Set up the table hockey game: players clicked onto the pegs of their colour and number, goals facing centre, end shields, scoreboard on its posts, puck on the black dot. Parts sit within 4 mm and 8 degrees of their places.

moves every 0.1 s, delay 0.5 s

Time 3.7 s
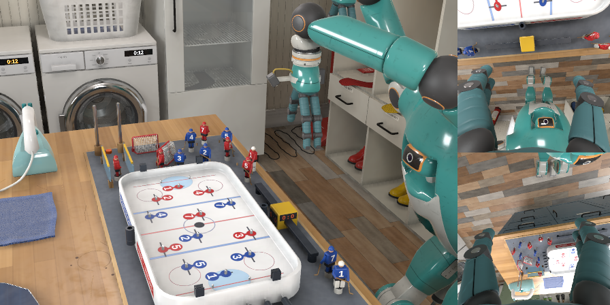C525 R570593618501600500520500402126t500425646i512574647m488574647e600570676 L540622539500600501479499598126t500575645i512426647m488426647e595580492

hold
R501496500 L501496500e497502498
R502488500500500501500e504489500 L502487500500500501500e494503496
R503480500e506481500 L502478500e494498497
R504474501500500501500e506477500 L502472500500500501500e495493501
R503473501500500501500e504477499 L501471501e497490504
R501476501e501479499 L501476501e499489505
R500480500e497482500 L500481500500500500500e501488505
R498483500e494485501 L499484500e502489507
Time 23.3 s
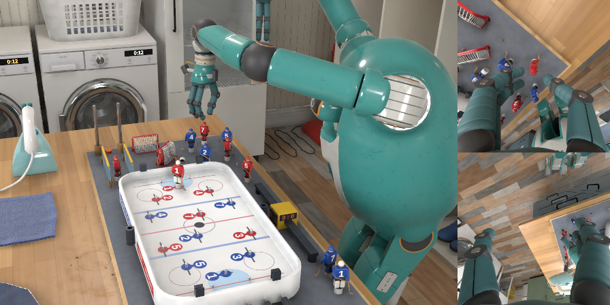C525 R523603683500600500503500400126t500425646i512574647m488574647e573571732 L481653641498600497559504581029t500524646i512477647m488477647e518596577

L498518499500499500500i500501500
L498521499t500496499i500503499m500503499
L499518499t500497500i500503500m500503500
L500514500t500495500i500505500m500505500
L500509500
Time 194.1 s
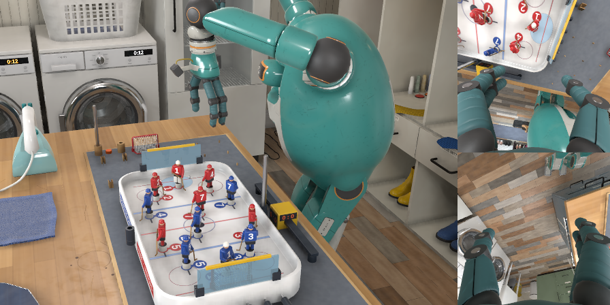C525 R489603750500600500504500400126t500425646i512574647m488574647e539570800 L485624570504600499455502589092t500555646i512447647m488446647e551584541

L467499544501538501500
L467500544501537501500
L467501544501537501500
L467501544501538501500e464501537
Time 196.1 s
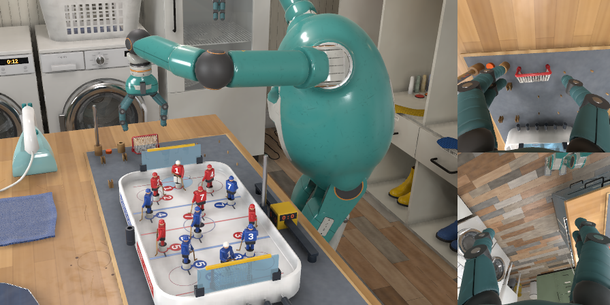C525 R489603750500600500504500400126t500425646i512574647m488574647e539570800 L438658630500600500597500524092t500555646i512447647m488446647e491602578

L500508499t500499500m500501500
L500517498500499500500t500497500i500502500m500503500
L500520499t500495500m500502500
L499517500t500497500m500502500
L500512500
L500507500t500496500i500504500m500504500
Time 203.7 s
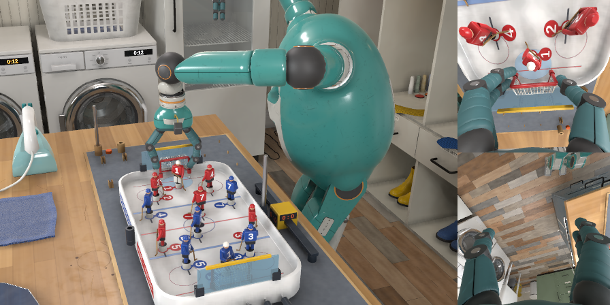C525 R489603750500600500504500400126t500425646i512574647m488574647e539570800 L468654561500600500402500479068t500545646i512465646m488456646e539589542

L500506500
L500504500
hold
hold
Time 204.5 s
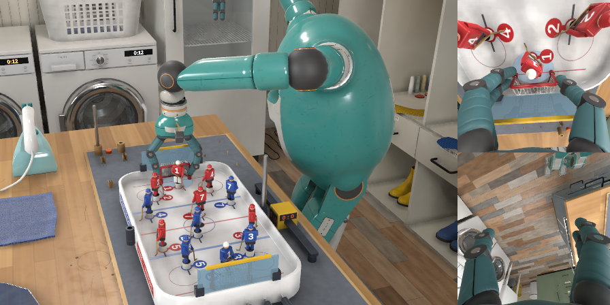C525 R489603750500600500504500400126t500425646i512574647m488574647e539570800 L468658561498600502402499479068t500545646i512465646m488456646e540589541

Lt500503500i500497500m500497500
L500500500t500504500i500495500m500496500
Lt500507500i500488500m500493500
Lt500504500i500487501m500496500
L500498500
L500491500
L500482500
L500470500
L500460500
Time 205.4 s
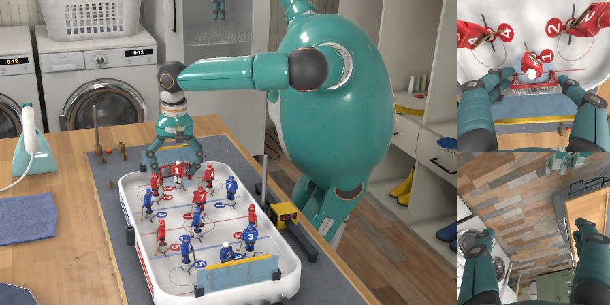C525 R489603750500600500504500400126t500425646i512574647m488574647e539570800 L468658561498600502402499479077t500550646i512460646m488451647e540589541

L500459500
L500463500
L499473500
L499482500t500495500i500503500m500504500
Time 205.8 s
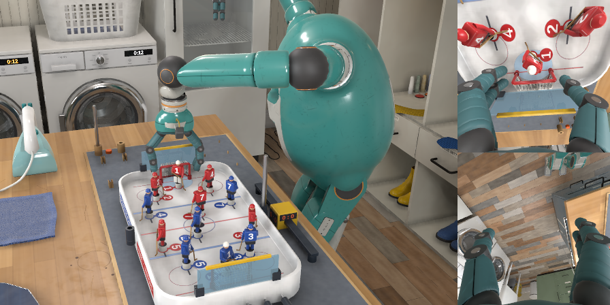C525 R489603750500600500504500400126t500425646i512574647m488574647e539570800 L468654561498600502402499479085t500552646i512450647m488449647e541589541

L500489500t500487500i500511500m500512500
L500493500
Li500511500m500512500
Li500512500m500512500
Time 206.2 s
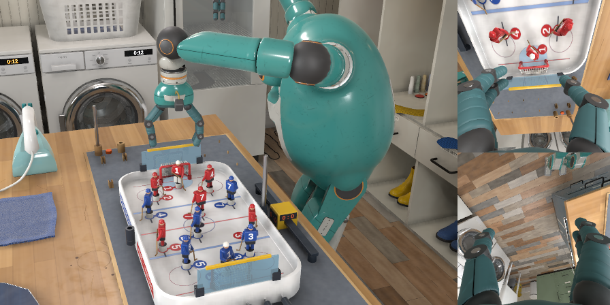C525 R489603750500600500504500400126t500425646i512574647m488574647e539570800 L468637561498600502402499479085t500552646i512450647m488449647e541586542

Lt500495500i500512500m500512500
Lt500489500i500512500m500512500
Lt500488500i500507500m500505500
Lt500489500i500506500m500506500 B500501499
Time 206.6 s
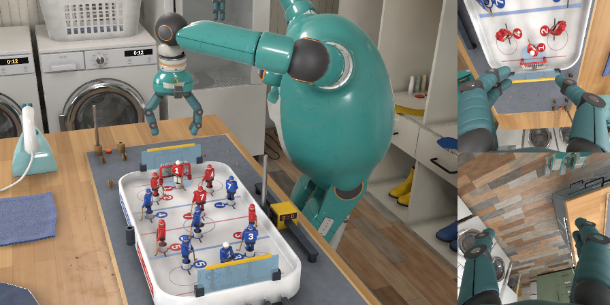C525 R489603750500600500504500400126t500425646i512574647m488574647e539570800 L468632561498600502402499479068t500542646i512457647m488458647e540585543

Li500505500m500504500 B498504490
Lt500497499i500503499m500503499 B495510474
L501500499t500494498i500506499m500506499 B491517458
Lt500499500i500501500m500501500 B489522445
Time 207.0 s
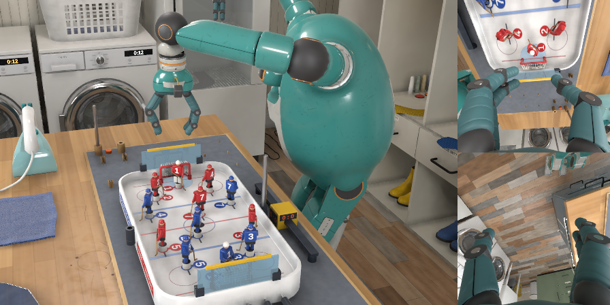C525 R489603750500600500504500400126t500425646i512574647m488574647e539570800 L468631561498600502402499479048t500536646i512470647m488471647e540585543

B488525439
B488525437
Lt500501500 B490522444
B492518456
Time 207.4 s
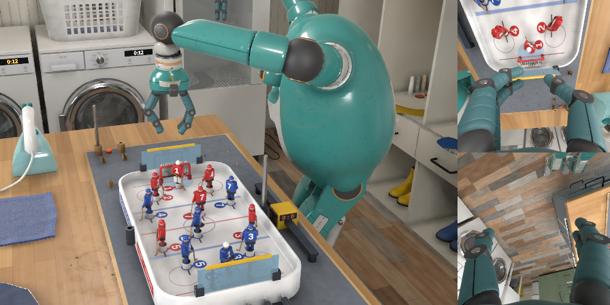C525 R493604751500600500501500400126t500425646i512574647m488574647e545570799 L465631563498600502402499483032t500525646i512476647m488476647e536585542

B494511472
hold
hold
hold
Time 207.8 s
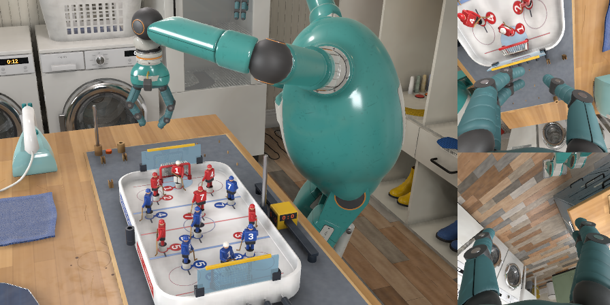C525 R513603753500600500483500401126t500425646i512574647m488574647e572570791 L452631573499600503400499500029t500524646i512478647m488478647e518585539

hold
hold
hold
hold
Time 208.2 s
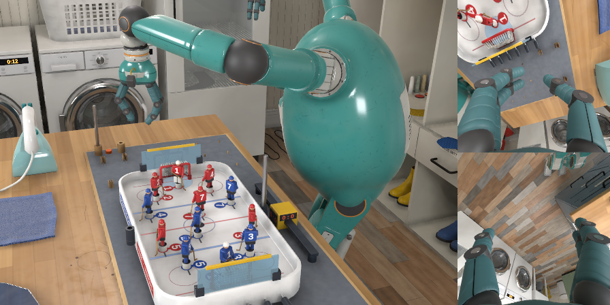C525 R523603752500600500474500404126t500425646i512574647m488574647e586570785 L445632579499600503401499510030t500524645i512477647m488477647e509585540

hold
hold
hold
L494500506500499500500
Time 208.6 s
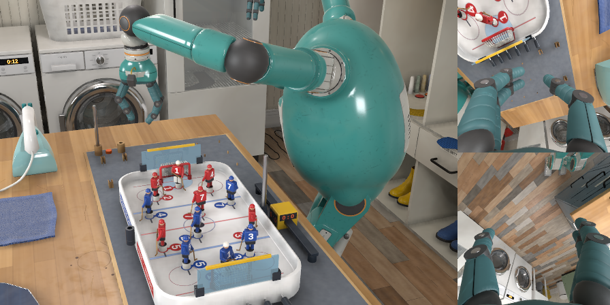C525 R523603753500600500474500403126t500425646i512574647m488574647e585570785 L446632579499600503400499510030t500524645i512477647m488477647e509585540

L485500515500498499500
L475500526499496499500
L466500534499494499500
L461500540499493499500
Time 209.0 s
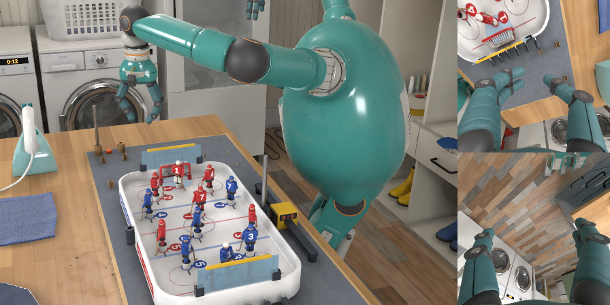C525 R523603753500600500474500403126t500425646i512574647m488574647e585570785 L446631579499600503400499510030t500524645i512477647m488477647e509585540

L459500542499493499500
L457500543499493499500
L458501543499493499500
L463501538499494499500
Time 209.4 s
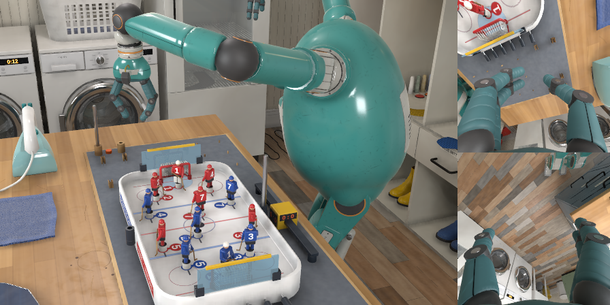C525 R523603753500600500474500403126t500425646i512574647m488574647e585570785 L440631585500600502400500506030t500524645i512477647m488477647e502585545

L468502532500495499500
L477502522500496500500
L485504514499497500500
L491504507
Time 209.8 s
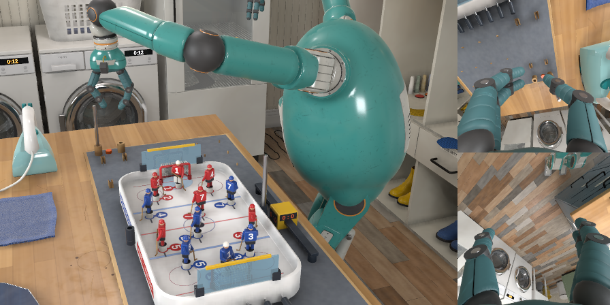C525 R523603753500600500474500403126t500425646i512574647m488574647e585570785 L421631603502600501400503496030t500524645i512477647m488477647e484587566

L496505503500499501500
L499504500
L500502499
hold
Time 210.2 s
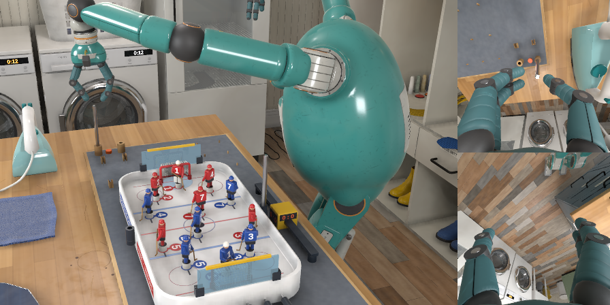C525 R523603753500600500474500403126t500425646i512574647m488574647e585570785 L408632617505600501401505488030t500524645i512477647m488477647e474589593

hold
hold
hold
L499507500t500499500
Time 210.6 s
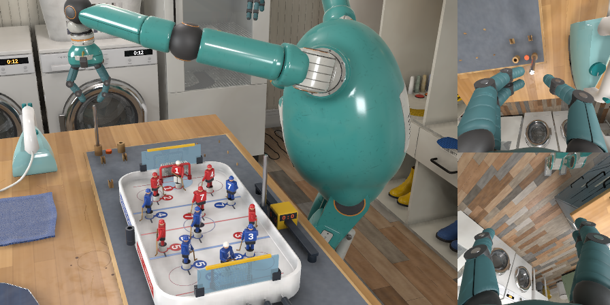C525 R523603753500600500474500403126t500425646i512574647m488574647e585570785 L405634619504600501401504486030t500524645i512477647m488477647e473590598

L499515500i500501500
L499522500t500496499i500503499m500503499
L500524500t500497500i500503500m500503500
L500526500t500497499i500502499
L500525500t500498500i500502500m500502500
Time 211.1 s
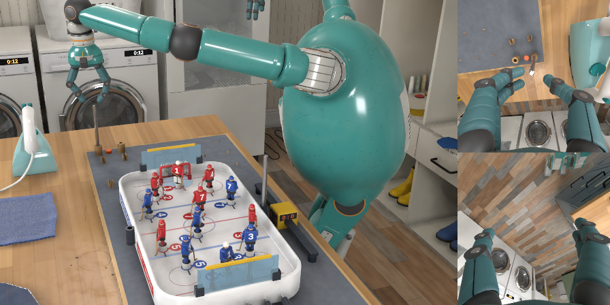C525 R523603753500600500474500403126t500425646i512574647m488574647e585570785 L405634619504600501401504486030t500524645i512477647m488477647e473590598

L500520500
L500514500t500498500i500502500
L500509500t500499500i500501500m500501500
L500506500t500498500i500502500m500503500
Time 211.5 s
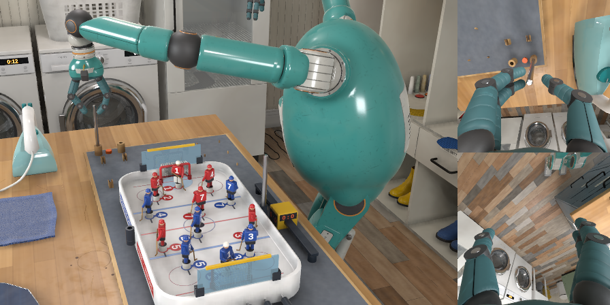C525 R523603753500600500474500403126t500425646i512574647m488574647e585570785 L405644619504600501401504486025t500521645i512480646m488479646e473594595

L500504500t500501500i500500501m500501500
hold
L500500500i500499500
Lt500497501i500505500m500504501
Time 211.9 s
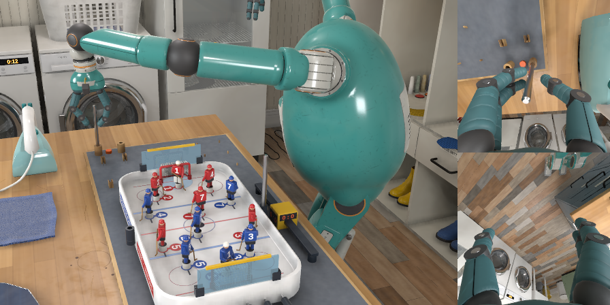C525 R523603753500600500474500403126t500425646i512574647m488574647e585570785 L405652619504600501401504486021t500519645i512481646m488481646e472598592

Li500506499m500504500
Lt500496500i500505500m500505500
Lt500495500i500505500m500506500
Lt500494500i500505500m500505500
Li500505500m500505500
